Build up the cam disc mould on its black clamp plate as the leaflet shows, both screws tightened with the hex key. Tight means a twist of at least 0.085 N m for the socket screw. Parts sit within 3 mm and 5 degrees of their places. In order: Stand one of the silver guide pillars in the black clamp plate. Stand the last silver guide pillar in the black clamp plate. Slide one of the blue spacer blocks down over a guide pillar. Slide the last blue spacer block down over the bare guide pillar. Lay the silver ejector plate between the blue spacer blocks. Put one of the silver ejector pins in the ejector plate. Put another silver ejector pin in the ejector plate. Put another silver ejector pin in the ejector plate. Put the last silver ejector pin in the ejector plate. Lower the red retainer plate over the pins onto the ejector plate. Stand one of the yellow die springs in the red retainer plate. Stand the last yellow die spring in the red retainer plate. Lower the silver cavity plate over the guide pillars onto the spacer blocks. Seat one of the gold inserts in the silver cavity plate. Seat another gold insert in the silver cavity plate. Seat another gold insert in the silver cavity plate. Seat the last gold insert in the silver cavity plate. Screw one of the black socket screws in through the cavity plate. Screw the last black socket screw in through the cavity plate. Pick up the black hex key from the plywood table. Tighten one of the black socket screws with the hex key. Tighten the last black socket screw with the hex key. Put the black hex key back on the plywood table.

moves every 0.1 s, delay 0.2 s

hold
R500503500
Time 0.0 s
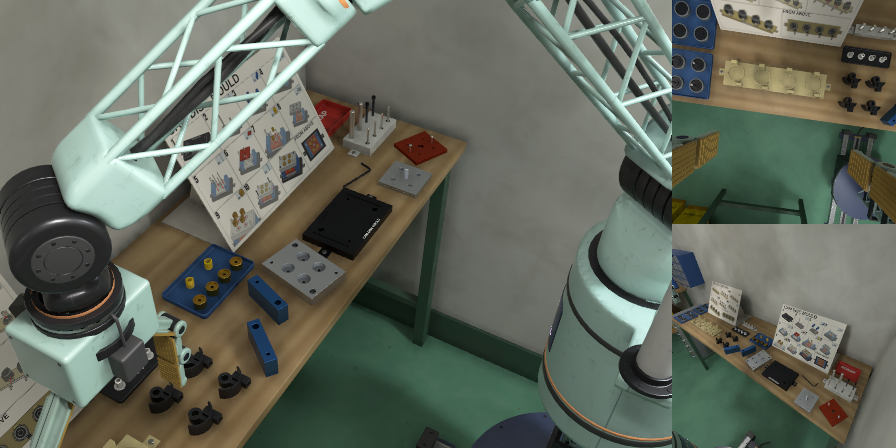C543 R437700369500600500551500586176e529555413

R500508500e500508500
R500514500e501514500
R501514500e501515500
R500506500
hold
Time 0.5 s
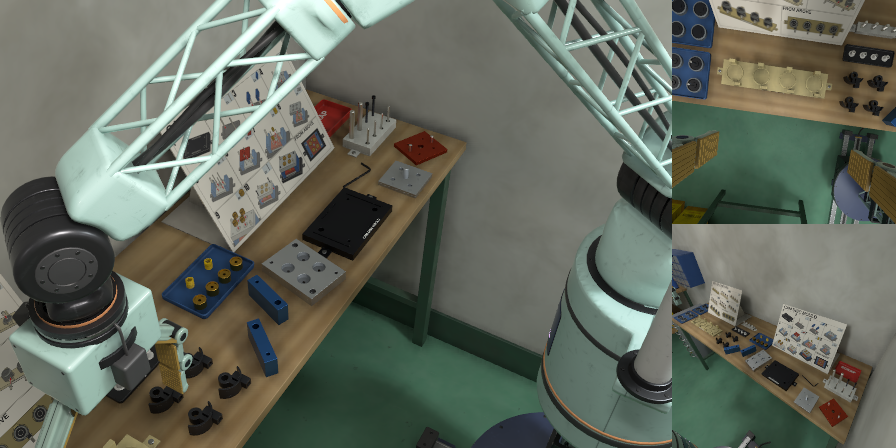C543 R437705370500600500551500586176e529559413

hold
hold
hold
R502499507
R505499516500500500460
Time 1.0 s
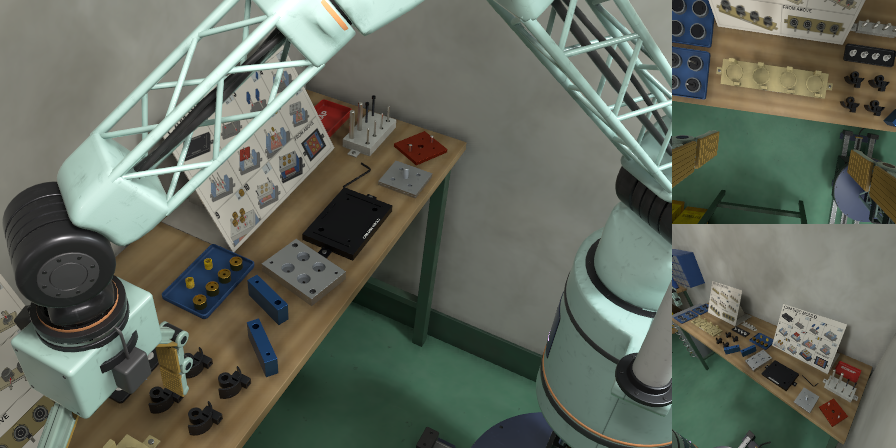C543 R437705370500600500551500586176e529559413

R510500534500500500460
R514503549500500500460
R517506559500500500460
R517507561500500500460
R518507561501500499460
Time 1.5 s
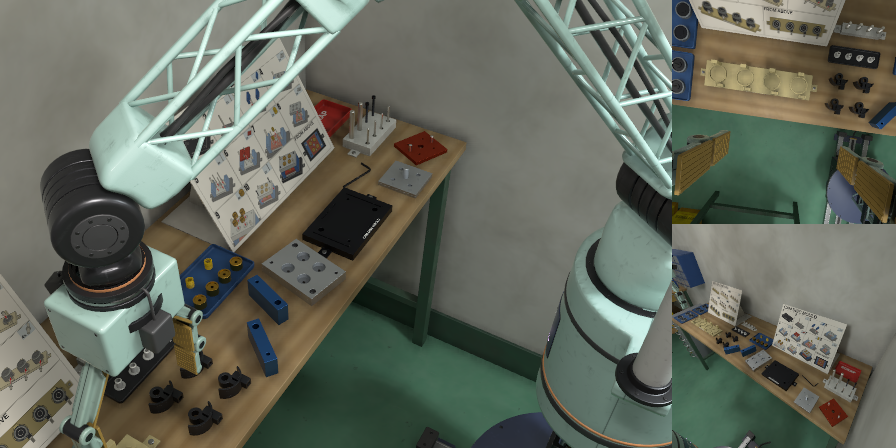C543 R443706389499600499550501586139e533552423

R517507562501500499460
R517508562501500499460
R518507562502500499460
R518507561502501499460
R518507561502501499460
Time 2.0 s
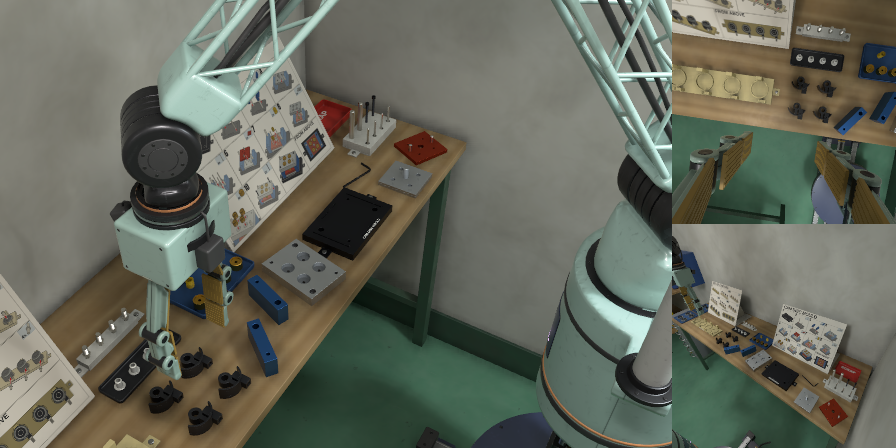C543 R452710418499600498550502586088e537546437

R517508562502500499461
R517508561
R517508561
R517508562
R517509562
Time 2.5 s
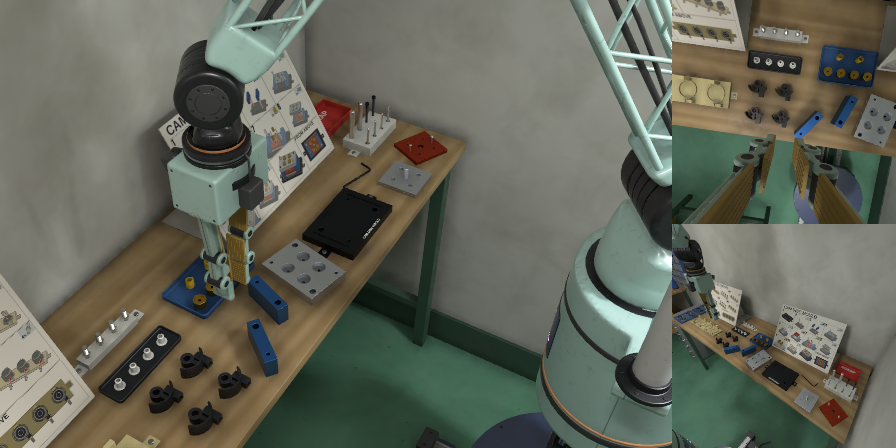C543 R462714454499600498551502586028e542542457

R517508562
R518508562
R518508562
R517509562
R517509562
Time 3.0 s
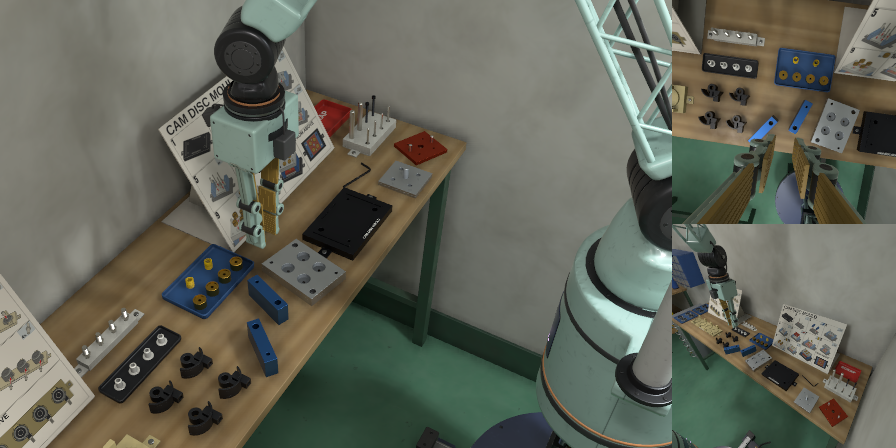C543 R472719486499600498551503586028e544541475

R517509562
R517509562
R517509562
R517509562
R517508562
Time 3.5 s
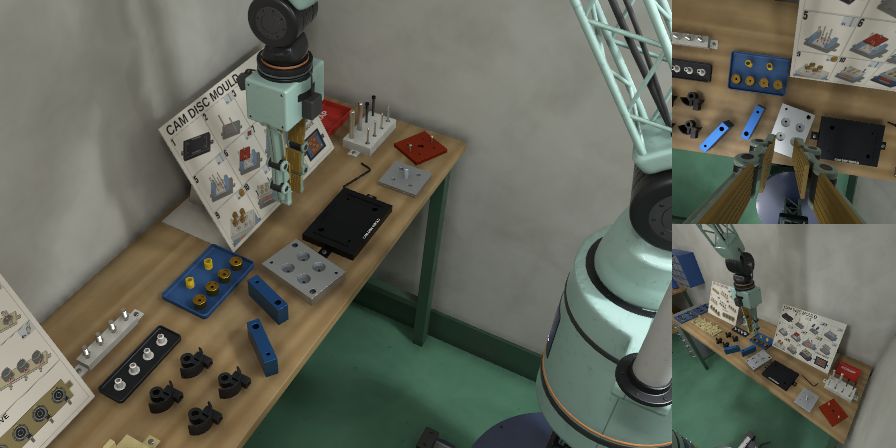C543 R482723519499600497551503586028e546543494

R517509563
R517509563
R517509562
R518509562
R517509563
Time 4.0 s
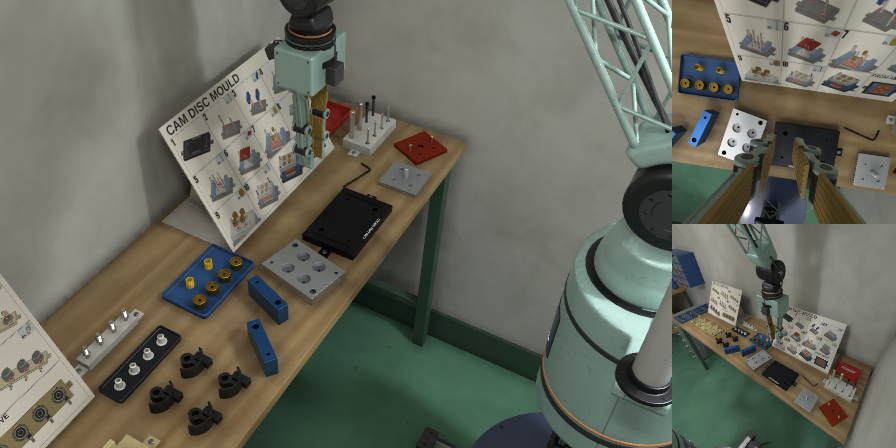C543 R490727548499600497551503586028e549547510

R517509563
R517509563
R517510563
R517510563
R517510563
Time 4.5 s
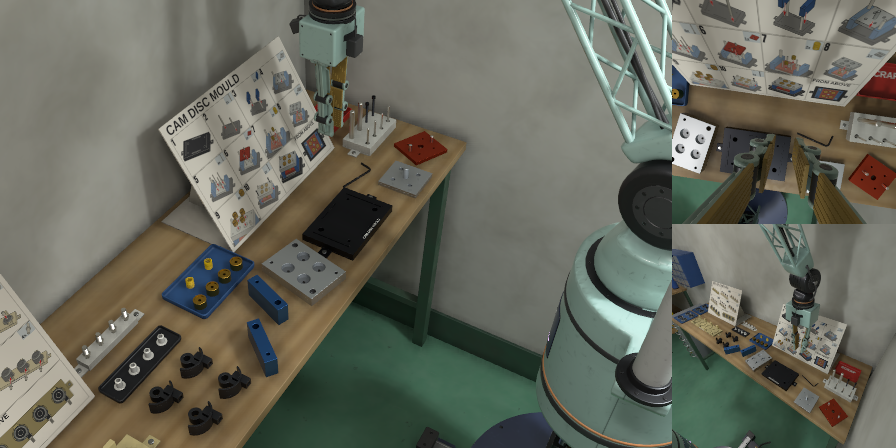C543 R501732583499600497551502586028e553555534

R517510562
R516510560
R514510554
R510509540
R505508523
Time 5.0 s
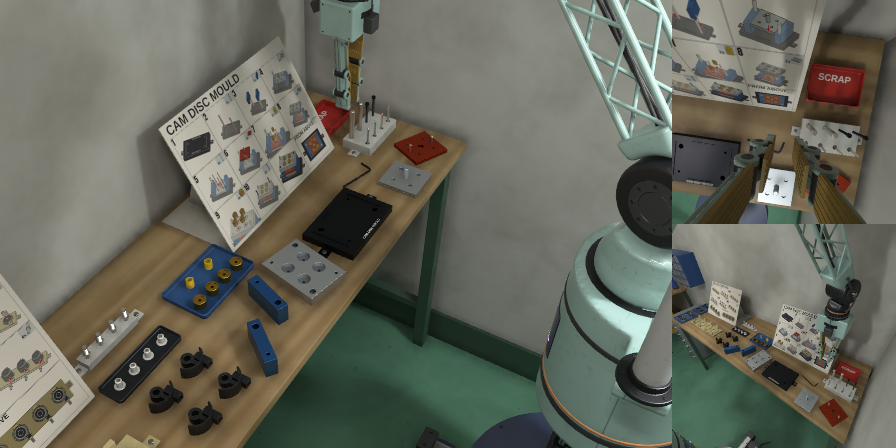C543 R510737614500600497551502586028e558566553

R501505510
hold
hold
hold
R500500500
